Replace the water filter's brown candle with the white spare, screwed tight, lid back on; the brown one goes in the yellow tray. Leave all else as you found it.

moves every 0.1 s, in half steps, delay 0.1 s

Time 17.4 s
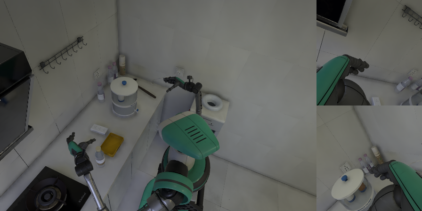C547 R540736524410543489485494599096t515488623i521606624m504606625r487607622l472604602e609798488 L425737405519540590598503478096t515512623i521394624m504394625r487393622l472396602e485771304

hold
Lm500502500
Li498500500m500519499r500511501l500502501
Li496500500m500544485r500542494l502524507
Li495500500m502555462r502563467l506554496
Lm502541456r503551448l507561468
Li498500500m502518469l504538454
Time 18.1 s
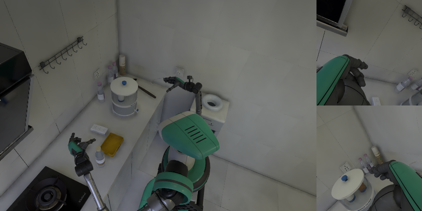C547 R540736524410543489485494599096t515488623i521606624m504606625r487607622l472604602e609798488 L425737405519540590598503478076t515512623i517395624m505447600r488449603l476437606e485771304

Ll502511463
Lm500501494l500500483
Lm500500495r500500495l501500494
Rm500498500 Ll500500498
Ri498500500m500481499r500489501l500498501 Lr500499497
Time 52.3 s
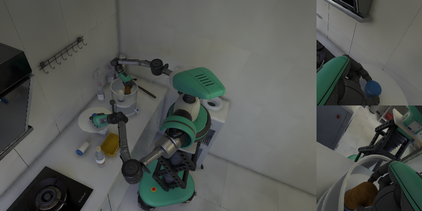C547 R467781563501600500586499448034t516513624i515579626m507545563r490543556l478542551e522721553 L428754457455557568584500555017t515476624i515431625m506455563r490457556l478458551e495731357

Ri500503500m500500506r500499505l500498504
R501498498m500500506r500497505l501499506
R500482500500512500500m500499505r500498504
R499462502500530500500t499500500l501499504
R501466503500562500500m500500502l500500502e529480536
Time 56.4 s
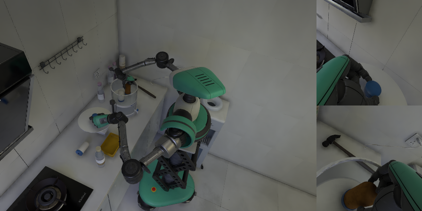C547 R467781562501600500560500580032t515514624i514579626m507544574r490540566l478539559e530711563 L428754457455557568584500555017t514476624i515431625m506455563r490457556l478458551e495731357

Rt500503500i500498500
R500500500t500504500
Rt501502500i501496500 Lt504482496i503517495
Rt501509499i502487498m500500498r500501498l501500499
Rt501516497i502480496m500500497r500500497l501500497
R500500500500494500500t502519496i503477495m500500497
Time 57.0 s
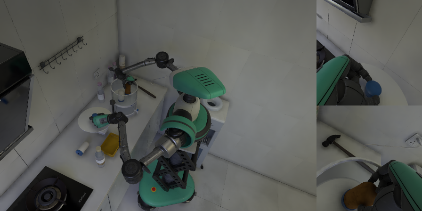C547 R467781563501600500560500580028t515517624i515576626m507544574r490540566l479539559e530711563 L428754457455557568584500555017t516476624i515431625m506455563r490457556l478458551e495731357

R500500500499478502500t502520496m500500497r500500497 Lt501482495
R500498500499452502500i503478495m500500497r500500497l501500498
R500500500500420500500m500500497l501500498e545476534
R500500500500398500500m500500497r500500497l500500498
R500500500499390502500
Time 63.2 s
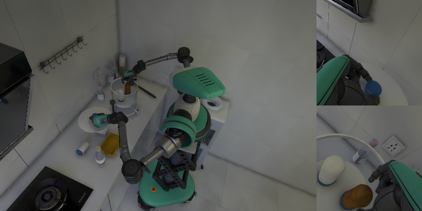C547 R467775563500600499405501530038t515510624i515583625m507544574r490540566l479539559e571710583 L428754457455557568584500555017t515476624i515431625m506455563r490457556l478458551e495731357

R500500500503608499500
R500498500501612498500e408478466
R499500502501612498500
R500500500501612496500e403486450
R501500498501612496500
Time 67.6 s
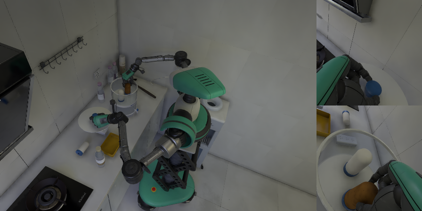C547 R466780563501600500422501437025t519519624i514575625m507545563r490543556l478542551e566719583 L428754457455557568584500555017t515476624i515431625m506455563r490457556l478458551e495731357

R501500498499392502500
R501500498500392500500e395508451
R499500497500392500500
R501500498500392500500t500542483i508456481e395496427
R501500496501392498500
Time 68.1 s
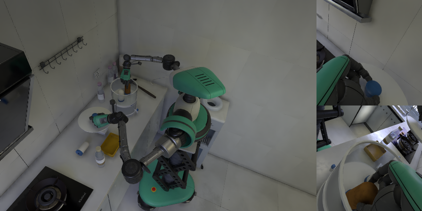C547 R466780563499600500508500400025t519519624i514575625m507545563r490543556l478542551e541723572 L428754457455557568584500555017t515476624i515431625m506455563r490457556l478458551e495731357

R501500496501396498500
R501500496501402498500e435494427
R501500496503410499500e454480445
R503492499503428499500e473470464
R504484501501448498500t500542484e486470480
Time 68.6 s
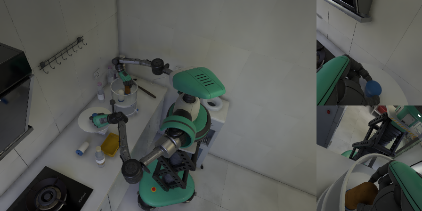C547 R466780562499600499584500446025t517519624i515574625m507545563r490543556l478542551e522721554 L428754457455557568584500555017t515476624i515431625m506455563r490457556l478458551e495731357

R503486503501472498500e493480489
R504492501503490499500
Rt502536488i506461485
Rt502528492i504468490m500501498r500501499l500501499
Rt502520496i503476494
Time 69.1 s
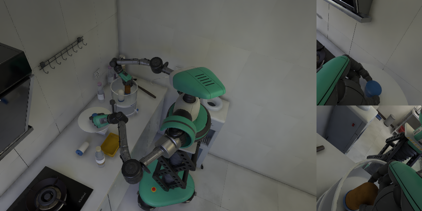C547 R467778562500600500595500468025t512520624i515575625m507545563r490543556l478542551e521716552 L428754457455557568584500555017t515476624i515431625m506455563r490457556l478458551e495731357

Rt503520496i504478495m500500499
Rm500500501
R500496500
hold
Rt504527494i502475493r500500501l501499501
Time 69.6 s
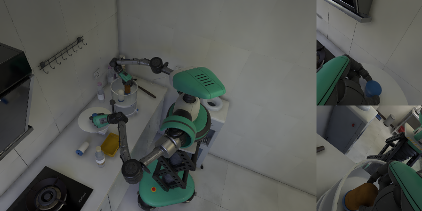C547 R467778563500600500595500468027t512517624i516574625m507546562r490544555l478543550e521716552 L428754457455557568584500555017t515476624i515431625m506455563r490457556l478458551e495731357

R502498501t505531492i503471491
Rt505535490i503467489
R500494500t506541486i504461485
R500484500t507545483i506458482
R503472499499510502500t506539487i506464486r500500499e504480508
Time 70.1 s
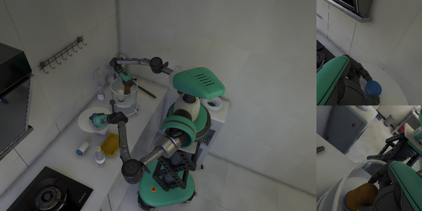C547 R467778563500600500595500468027t513517624i514573625m507546562r490543556l478542551e521716552 L428754457455557568584500555017t515476624i515431625m506455563r490457556l478458551e495731357

R505464498498532506500t505531492i504471491m500500499r500501498l500501499e518472526
R509462499495548507500t504526494i503475493e532472540
R509462499495556509500t504530492i501471491
R509462499495558509500t505535489i502467488m500500501r500499500
R510462497495560509500t505539487i505463486r500499501l500499501
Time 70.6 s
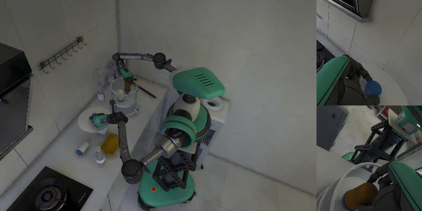C547 R467769562495600499580503441027t514517624i516573625m507546561r490544555l478543550e527710559 L428754457455557568584500555017t515476624i515431625m506455563r490457556l478458551e495731357

R510462497495560509500t505543484i506460483
R510462497497560509500t506545482i505458481
R510462497497560509500m500499500
R508462496494560511500t506544483l501500500
R508464496494560511500
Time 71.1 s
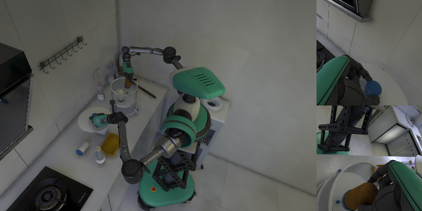C547 R469760562486599501536506407026t515519624i515574625m507546562r490543556l478542551e545705573 L428754457455557568584500555017t515476624i515431625m506455563r490457556l478458551e495731357

R508464495495560509500
R508466496495560509500
R508468496493558508500e572496520
R508472496493558508500
R506474496493560508500
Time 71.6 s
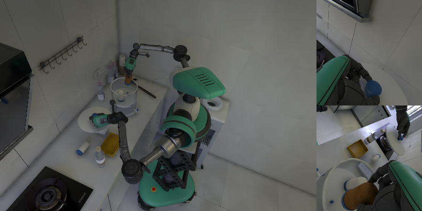C547 R471752561479598505486502401026t516519624i515574625m507545562r490543556l478542551e565705581 L428754457455557568584500555017t515476624i515431625m506455563r490457556l478458551e495731357

R505478498491560507500t503543483
R503482499489560507500
R503486499489558507500
R503486497489558507500
R503488499487560506500
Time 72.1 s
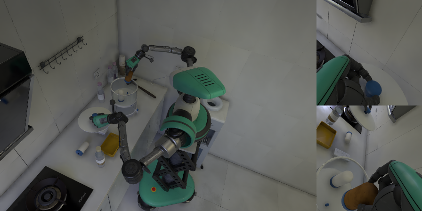C547 R472746561477597510433491427025t516519624i515574625m507545562r490543556l478542551e580708583 L428754457455557568584500555017t515476624i515431625m506455563r490457556l478458551e495731357

R501492498485560505500
R501496498485558505500
R500494500487558506500
R500494500487560506500
R500494500486560508500
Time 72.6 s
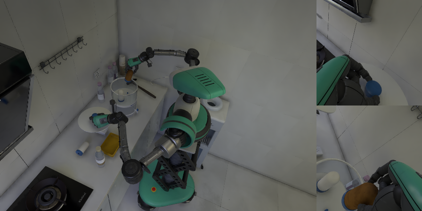C547 R472744560477597510406480474025t516519624i515574625m507545562r490543556l478542551e587711584 L428754457455557568584500555017t515476624i515431625m506455563r490457556l478458551e495731357

R500496500485560507500
R500496500485558505500
R500494500488552504500
R500494500492542505500
R500496500494528504500e486480497
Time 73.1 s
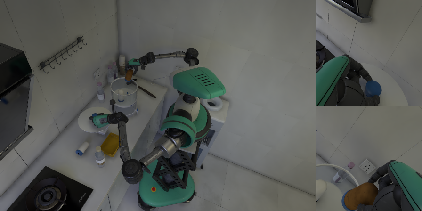C547 R472743560477597510407475527025t515519624i515574625m507545562r490543556l478542551e585710583 L428754457455557568584500555017t515476624i515431625m506455563r490457556l478458551e495731357

R502498501497514501500
hold
hold
R500500500
hold
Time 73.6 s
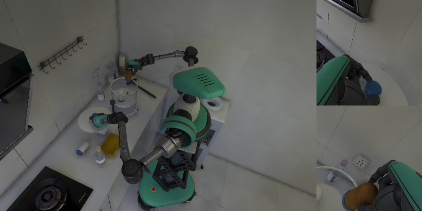C547 R472742561476597511412474540025t515519624i515574625m507545562r490543556l478542551e583707583 L428754457455557568584500555017t515476624i515431625m506455563r490457556l478458551e495731357

hold
R501500498
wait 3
B500501500
B500506501
B500513502
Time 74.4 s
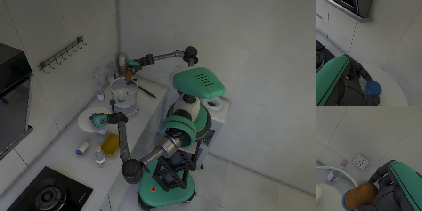C547 R472743560477597511412474540025t515519624i515574625m507545562r490543556l478542551e582707583 L428754457455557568584500555017t515476624i515431625m506455563r490457556l478458551e495731357

R499498496500500500500 B501521502
B501528503
R497496490 B500535504
Rt503543483i507457481 B500540505
B501545506
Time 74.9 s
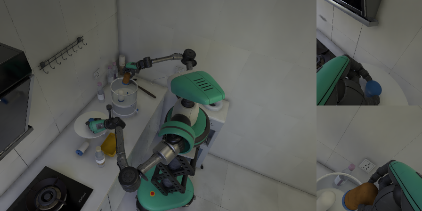C547 R467743548476597510411474539025t515519624i515574625m507545562r490543556l478542551e578707572 L424754444454557568583500556017t515476624i515431625m506455563r490457556l478458551e493731344

B501550507
B501554507
B501557507
B501559507
B500560507
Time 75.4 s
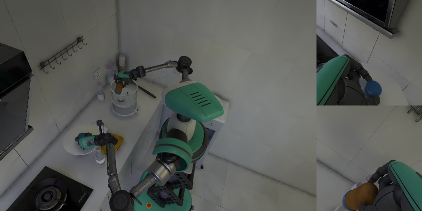C547 R456743519476597510411474537025t514519624i515574625m507545562r490543556l478542551e566707546 L416754415452557567582500558017t515476624i515431625m506455563r490457556l478458551e487731316

B500559507
B501558507
B501557507
B501554507
B500550507
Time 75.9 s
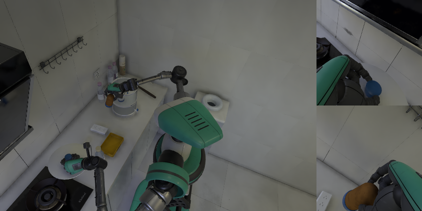C547 R445743486476597509410474534025t514519624i515574625m507545562r490543556l478542551e555707515 L408754380451557565580500560017t515476624i515431625m506455563r490457556l478458551e481731284

B500546506
B500541505
B501535504
B501529503
B501522503
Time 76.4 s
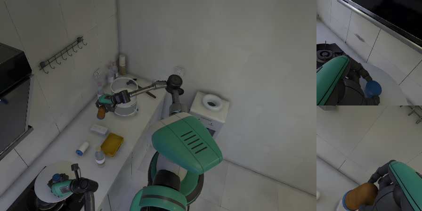C547 R438743460476597509409474532025t514519624i515574625m507545562r490543556l478542551e546707492 L403754353449557565579500562017t515476624i515431625m506455563r490457556l478458551e478731259

B500514502
B500507501
hold
hold
hold
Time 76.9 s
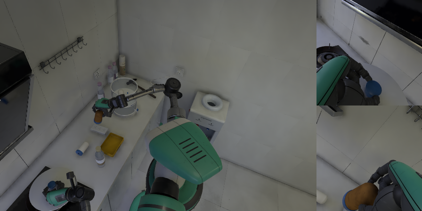C547 R435743453476597509409474532025t514519624i515574625m507545562r490543556l478542551e544707485 L401754346449557564578500562017t515476624i515431625m506455563r490457556l478458551e477731252

hold
hold
Rt506543483
hold
hold
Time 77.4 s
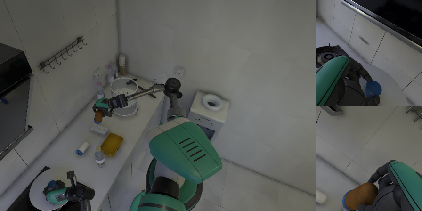C547 R435743453476597508409474532025t514519624i515574625m507545562r490543556l478542551e544707485 L401754346449557564578500562017t515476624i515431625m506455563r490457556l478458551e477731252

R509526505498500495500
R515554506497500490500
R521580508496502488500
R524598509495502485500
R528612510495502485500
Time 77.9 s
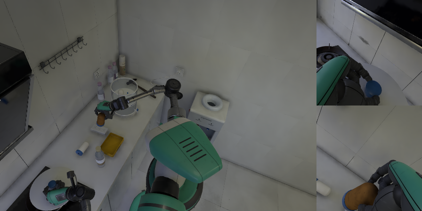C547 R438753454482598507408480533025t515519624i515574625m507545562r490543556l478542551e545710486 L401754346449557564578500562017t515476624i515431625m506455563r490457556l478458551e477731252

R526616512495502485500
R524618509494502487500
R521616508496502488500e491528501 Le499500502
R519614507497502490500
R517608506496502492500
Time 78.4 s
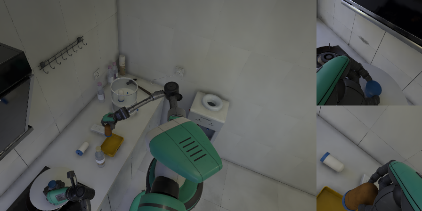C547 R445785457495600502407494535025t515519624i515574625m507545562r490543556l478542551e545717487 L401754346449557564578500562017t515476624i515431625m506455563r490457556l478458551e477731252

R512588507498502495500
R509568505499502496500
R506536502e492512499
R504510499500500500500e502508501
Re504506499
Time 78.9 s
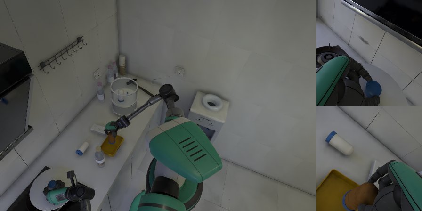C547 R448807458500600500407500536025t515519624i515574625m507545562r490543556l478542551e540722486 L401754346449557564578500562017t515476624i515431625m506455563r490457556l478458551e477731252

hold
hold
R500500500
R500500500
R500510500
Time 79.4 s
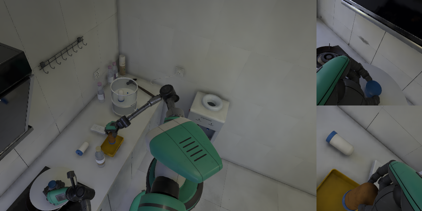C547 R449807458500600500407500536025t515519624i515574625m507545562r490543556l478542551e541722486 L401754346449557564578500562017t515476624i515431625m506455563r490457556l478458551e477731252

R500522500
R500532500
R500538500
R502534501
R501526498
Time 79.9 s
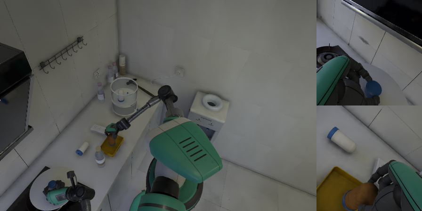C547 R448812458500600500407500536025t515519624i515574625m507545562r490543556l478542551e538724486 L401754346449557564578500562017t515476624i515431625m506455563r490457556l478458551e477731252

R501516498
R502510501
hold
hold
hold
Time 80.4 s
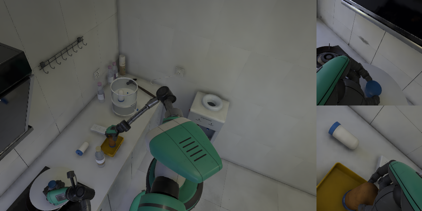C547 R448818458500600500407500536025t515519624i515574625m507545562r490543556l478542551e536725485 L401754346449557564578500562017t515476624i515431625m506455563r490457556l478458551e477731252

R500500500t502523495i503476494
Rt500499500i500499500
Ri500501500
Rt500499500i500502500
Rt500499500i500501500
Rt500498500i500502500
Rt500492500i500508500m500499504r500499504l500499503
Rt500490500i500512500m500499506
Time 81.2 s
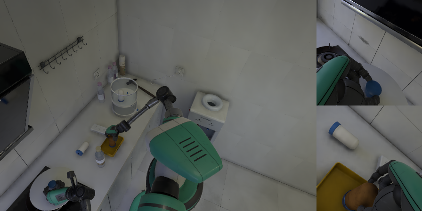C547 R449818458500600500407500536031t514515624i515577625m507545562r490543556l478542551e536725485 L401754346449557564578500562017t515476624i515431625m506455563r490457556l478458551e477731252

Rt500493500i500508500m500501507r500498507l501498506
Rt501497500i501502500m500500506l500499504
Rt501500500m500500505r500500503l500500503
Ri500499500m500499504r500500502l500500502
R500490500r500500502
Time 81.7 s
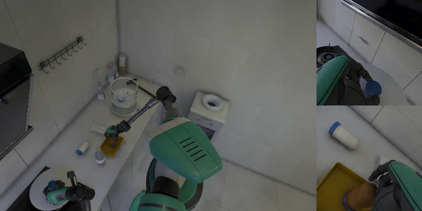C547 R449818458500600500407500536043t515507624i515586625m507544572r490541563l478540557e536725485 L401754346449557564578500562017t515476624i515431625m506455563r490457556l478458551e477731252

R500476500
R500462500l501500501
R500450500r500499501
R480448497
R446460495l500499501e458482493
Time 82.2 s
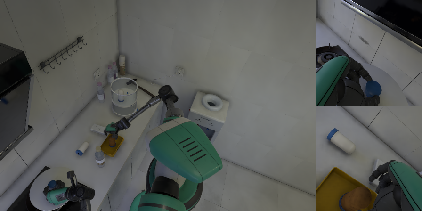C547 R448809458500600500407500536043t515507624i515586625m507544574r490540566l479540559e539724486 L401754346449557564578500562017t515476624i515431625m506455563r490457556l478458551e477731252

R416476491e425480485
R399490491
R393502491
R393508491
R402518489
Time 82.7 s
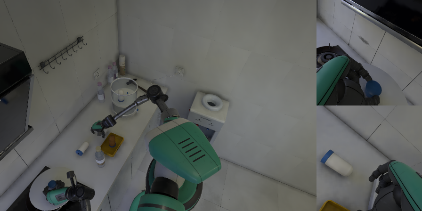C547 R427805456500600500407500536043t515507624i515586625m507544574r490540566l479539560e520721481 L401754346449557564578500562017t515476624i515431625m506455563r490457556l478458551e477732252

R408524490
R418524491e430518447
R434522495500498500500
R456514497
R484510498501500503500
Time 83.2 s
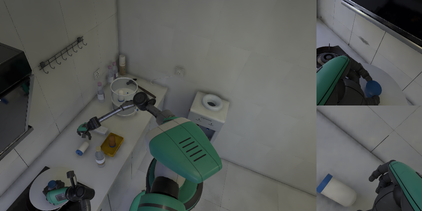C547 R402811453501600499406501535043t515507624i515586625m507544574r490540566l479539560e500725468 L401754346449557564578500562017t515476624i515431625m506455563r490457556l478458551e477731252

R497502501
hold
hold
hold
R501526496
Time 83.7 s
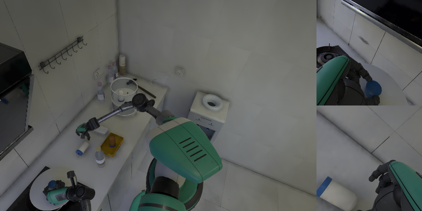C547 R401812453500600500407500536043t515507624i515586625m507544574r490540566l479539560e498726466 L401754346449557564578500562017t515476624i515431625m506455563r490457556l478458551e477731252

R502552494501498498500
R502568494
R502568494
R503558497e489528479
R501542498
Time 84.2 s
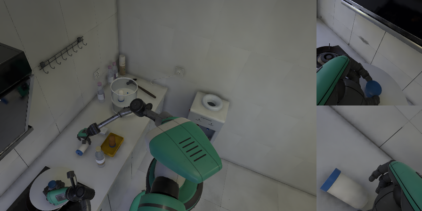C547 R401825452501600500406501535043t515507624i515586625m507544574r490540566l479539560e496734462 L401754346449557564578500562017t515476624i515431625m506455563r490457556l478458551e477731252

R500530500
R502524501
R501512498
R500504500
hold
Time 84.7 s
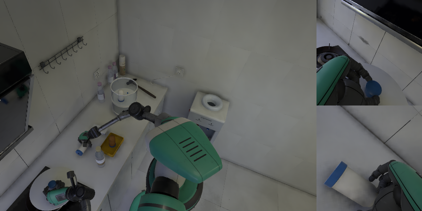C547 R401833451501600500406501535043t515507624i515586625m507544574r490540566l479539560e494738458 L401754346449557564578500562017t515476624i515431625m506455563r490457556l478458551e477731252

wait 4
R502496501
hold
R500498500
hold
hold
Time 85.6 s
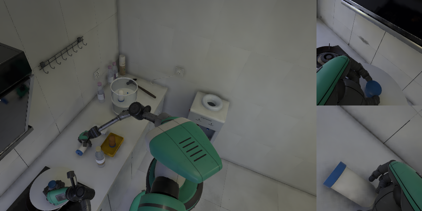C547 R401833452500600500406500535043t515507624i515586625m507544574r490540566l479539560e494738459 L401754346449557564578500562017t515476624i515431625m506455563r490457556l478458551e477731252

Rt500505500i500495500
hold
Ri500495500
Rt500504500i500495500
Ri500495500
Rt500503500i500495500
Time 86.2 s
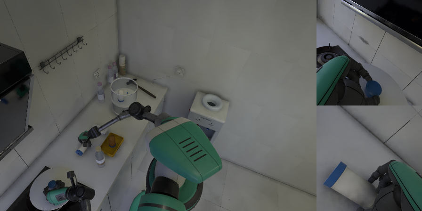C547 R401833452500600500406500535035t515512624i515580625m507544574r490540566l479539560e494738459 L401754346449557564578500562017t515476624i515431625m506455563r490457556l478458551e477731252

Rt500504500i500495500
Rt500504500i500495500
Rt500499500i500498500
Rt500504499i501496499l500500499
Rt500507499i501493499m500500497r500500497l501500497
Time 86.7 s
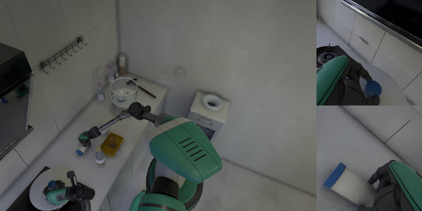C547 R401833452500600500406500535029t515515625i515575626m507544574r490540566l479539560e494738459 L401754346449557564578500562017t515476624i515431625m506455563r490457556l478458551e477731252

hold
R501496498t500508499i500493499m500500497r500500497l501501497
R499488496m500500497r500500497l501500497
R496478492m500500497r500500497
R494468487t501508500i501493499m500500497r500500497l500500498
